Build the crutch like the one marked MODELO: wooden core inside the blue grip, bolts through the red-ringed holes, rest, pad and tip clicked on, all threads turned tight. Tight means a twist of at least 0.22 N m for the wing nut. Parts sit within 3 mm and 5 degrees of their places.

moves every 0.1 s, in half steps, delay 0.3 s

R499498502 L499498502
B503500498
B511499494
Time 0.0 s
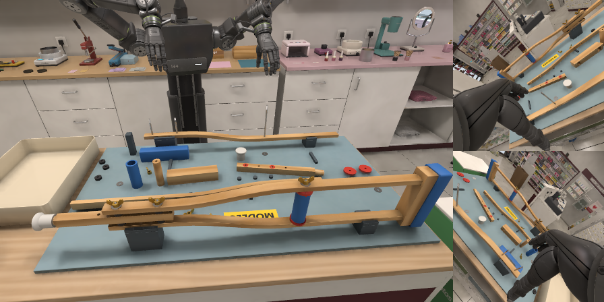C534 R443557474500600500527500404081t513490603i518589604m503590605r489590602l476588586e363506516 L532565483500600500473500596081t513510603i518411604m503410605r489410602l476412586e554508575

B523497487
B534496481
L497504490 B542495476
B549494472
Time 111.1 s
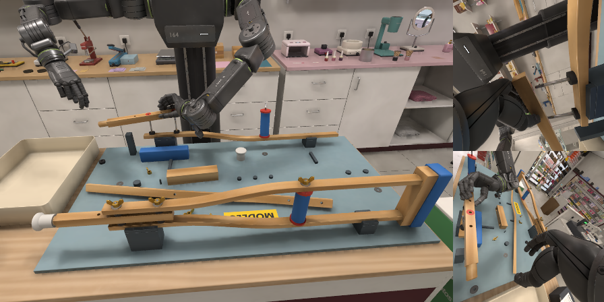C534 R390571425500600500576500435042t513512605i520566605m506567605r492534555l482533550e337516504 L443592451407534516491521403016t515477605i517445606m503451604r490455601l476451592e524538463

L524394504519472494500t500501499i500498500m500497500r500497500l500497500e582430502
L530386507524466494500t499506500i500494500m500490502r500490500l500490500e588426509
L531392507526462492500t499511500i500490499m500484502r500486501l500485500
L531420507528462493500i500492499r500483501
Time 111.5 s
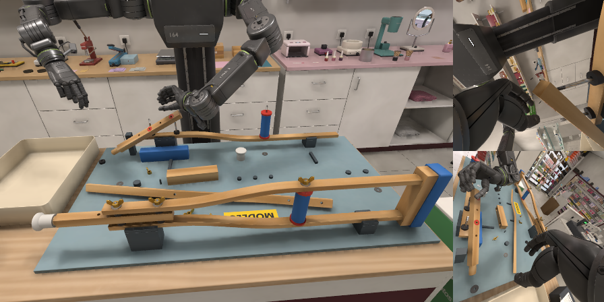C534 R389571425500600500576500435042t513512605i520566605m506567605r492534555l482533550e337516504 L444584451407535511499526403016t514476604i517444606m503452603r490454601l476450592e530533462

L534448506528462493500m500492500l501491500
L534474506528462493500i501499500
L537488505526460492500
L537496505526460492500m500499500l500499500
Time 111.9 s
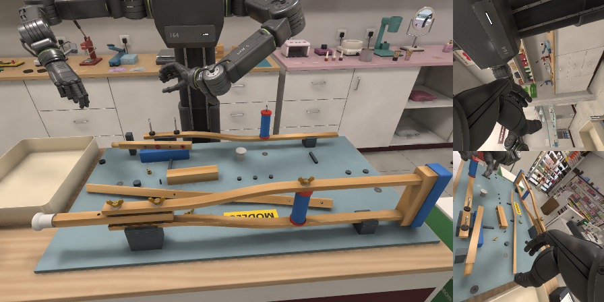C534 R390571425500600500576500435042t513512605i520566605m506567605r492534555l482533550e337517504 L449567451408540495521539410038t513486604i517435605m503437605r490438602l476436592e546521465

L538498505526460492500
L536498507527462491500
L537498505527462491500
L535496504527462491500
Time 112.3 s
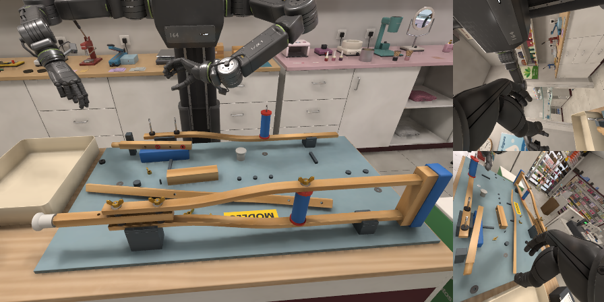C534 R390571425500600500576500435042t513512605i520566605m506567605r492534555l482533550e337517504 L455565451413546481543551425041t513488604i518434605m503435605r490434602l477433592e558519471

R501498503 L535496504526460492500
L535496504526460492500
L537498505526460492500
L537498505527460491500
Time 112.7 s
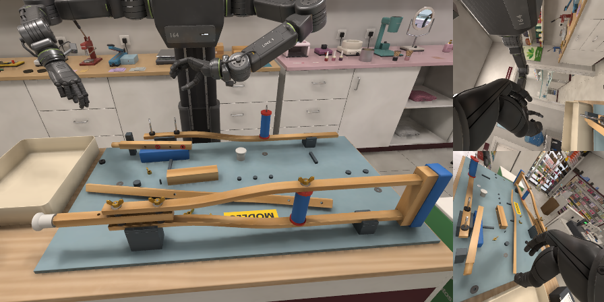C534 R390571425500600500576500435042t513512605i520566605m506567605r492534555l482533550e337517504 L461565451422555470561558446041t513488604i518434605m503434605r490434602l477432592e567519478

L535498504527460491500
L535496504527462491500
L533498503526462492500
L533498503526460492500
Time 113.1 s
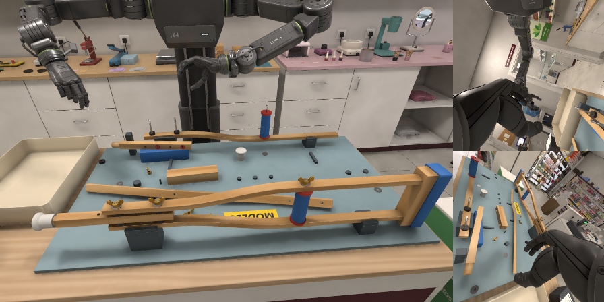C534 R390571425500600500576500435042t513512605i520566605m506567605r492534555l482533550e337517504 L468565451433564462574561472041t513488604i518434605m503434605r490434602l477432592e575521487

L533498503527460491500
L535496504527460491500
L535496502527460491500
L535498502526460492500
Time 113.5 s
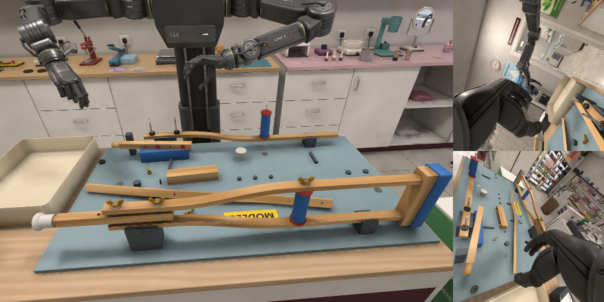C534 R390571425500600500576500435042t513512605i520566605m506567605r492534555l482533550e337517504 L473565451446573459581559500041t513488604i518434605m503434605r490434602l477432592e581525496

L536498500526460492500
L540498500527460491500
L547496500525460490500
L553496500525460490500
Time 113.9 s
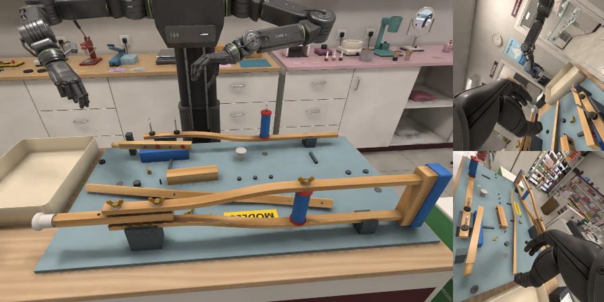C534 R390571425500600500576500435042t513512605i520566605m506567605r492534555l482533550e337517504 L480565451460583460580552528041t513488604i518434605m503434605r490434602l477432592e584532504

L556498499525460490500
L558498500527460491500
L559498500527460491500
L568498499527460491500
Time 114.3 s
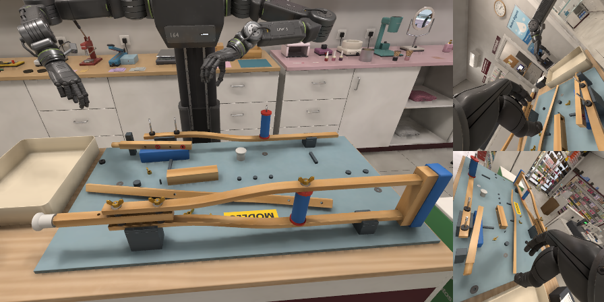C534 R390571425500600500576500435042t513512605i520566605m506567605r492534555l482533550e337517504 L488565450474590466573541554041t513488604i518434605m503434605r490434602l477432592e585532508

L577498498527460491500
L597498497527462491500
L615496499527462491500
L630498499524464492500
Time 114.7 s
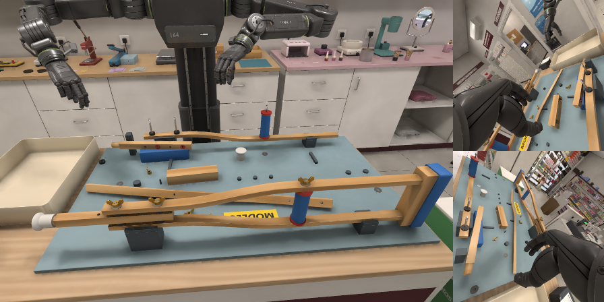C534 R390571425500600500576500435042t513512605i520566605m506567605r492534555l482533550e337517504 L499565450486596476560527575041t513488604i518434605m503434605r490434602l477432592e587529511

L637498499524464492500
L631502497520468492500
L620506499518472492500
L594516500513480494500
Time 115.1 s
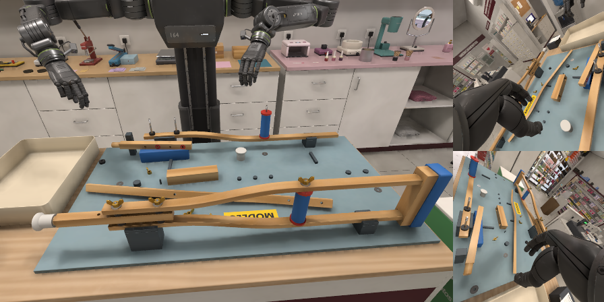C534 R390571425500600500576500435042t513512605i520566605m506567605r492534555l482533550e337517504 L519565450495599489542512590041t513488604i518434605m503434605r490434602l477432592e591522520

L568522501
L538518501
hold
hold
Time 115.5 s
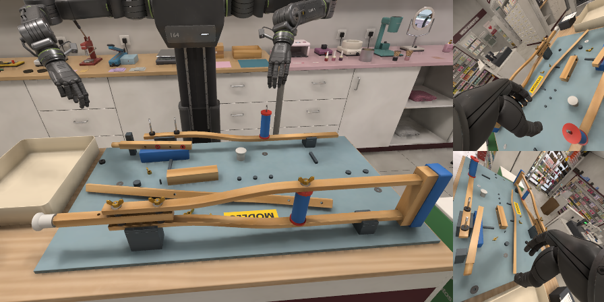C534 R390571425500600500576500435042t513512605i520566605m506567605r492534555l482533550e338517504 L538567449499600499528501596041t513488604i518434605m503434605r490434602l477432592e592517530

hold
L499500502
hold
hold
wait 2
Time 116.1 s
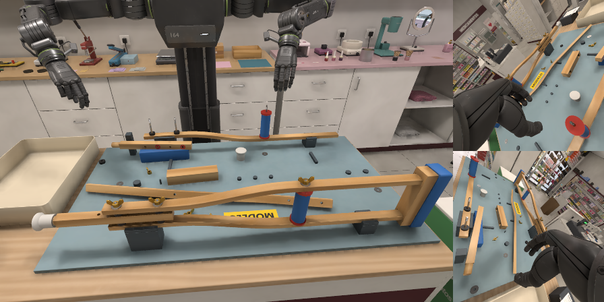C534 R390571425500600500576500435042t513512605i520566605m506567605r492534555l482533550e338517504 L542569449500600500527500596041t513488604i518434605m503434605r490434602l477432592e593516532

L497498503
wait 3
L501500503
hold
B500496500
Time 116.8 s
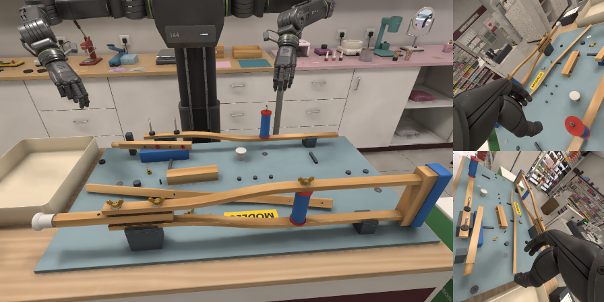C534 R390571425500600500576500435042t513512605i520566605m506567605r492534555l482533550e338517504 L541569449500600500527500596041t513488604i518434605m503434605r490434602l477432592e593516532

B500485501
B500473501
B499468502
B499475501
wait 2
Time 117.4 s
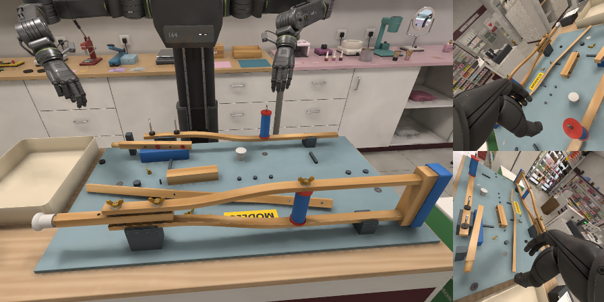C534 R387571424499600500576501435042t513512605i520566605m506567605r492534555l482533550e332517503 L538569449499600500527501596041t513488604i518434605m503434605r490434602l477432592e587516532

hold
hold
hold
hold
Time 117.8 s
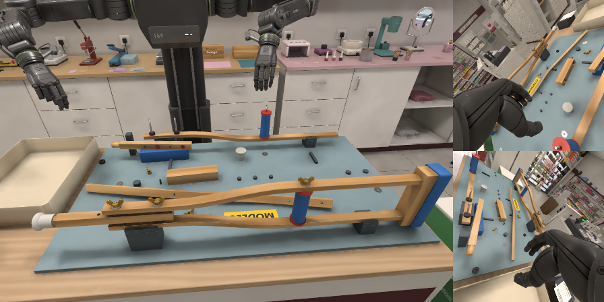C534 R376572424501600500576499435042t513512605i520566605m506567605r492534555l482533550e326517502 L527568449501600500527500596041t513488604i518434605m503434605r490434602l477432592e581516532

hold
hold
hold
hold
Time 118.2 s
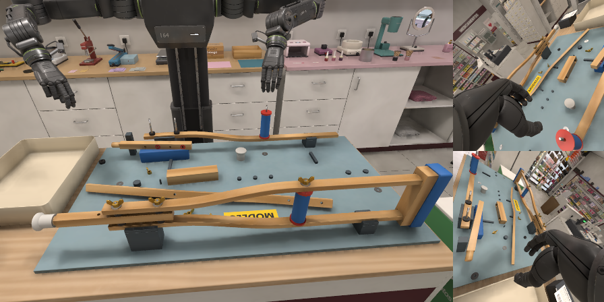C534 R380571424500600500576500435042t513512605i520566605m506567605r492534555l482533550e326517503 L531569449500600500527500596041t513488604i518434605m503434605r490434602l477432592e581516532

Ri500501500
Rt500497500i500505501m500502500r500500502
Rt500489500i499513501m499509501r500498513l501497507
Rt500482500i498517500m498516501r498513537l500502526
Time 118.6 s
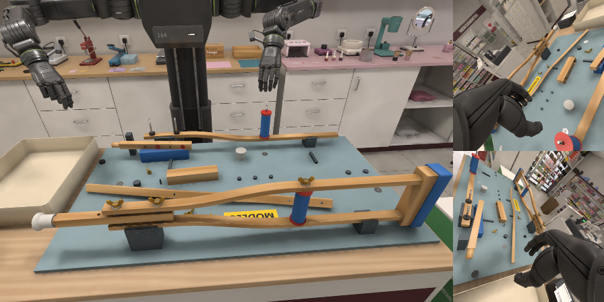C534 R379571424500600500576500435042t513512605i520566605m506567605r492534555l482533550e326517503 L530569449500600500527500596041t513488604i518434605m503434605r490434602l477432592e581516532

Rt500481498i498516498m498519500r497543544l497525540
Ri498510498m499514499r497555531l494550530
Rr500539510l493552509
Rr501521499l497532495
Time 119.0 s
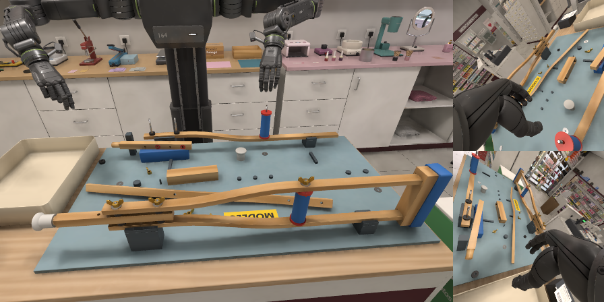C534 R379571424500600500576500435063t513502605i519579606m505575606r492532572l483530560e326517503 L530569449500600500527500596041t513488604i518434605m503434605r490434602l477432592e581516532

hold
R502502505500502500500t500509501i500497501m500496500r500498499l501494503
R514512509500508500500t500514501i500491501m500490500r500490499l500493504
R527526514500518500500t500516501i500488501m500488500r500489500
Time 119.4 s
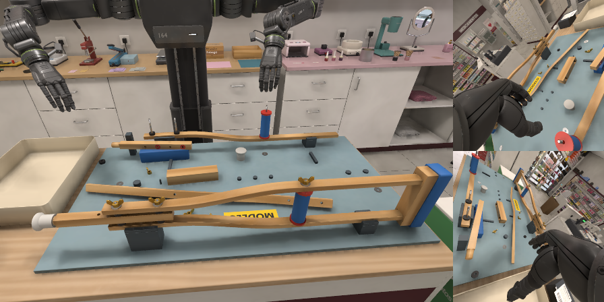C534 R379571424500600500576500435081t513490603i517589604m504589605r490585603l476584588e326517503 L530569449500600500527500596041t513488604i518434605m503434605r490434602l477432592e581516532

R543542522500528500500t500513500i500489500m500488500r500489500l500493502
R556552527500536500500t500514500i500490500m500488500r500488500l500489502
R565560532500540500500t500507500i500489500m500488500r500489500l500488501
R572564535500544500500t500506500i500489500m500489500r500495500
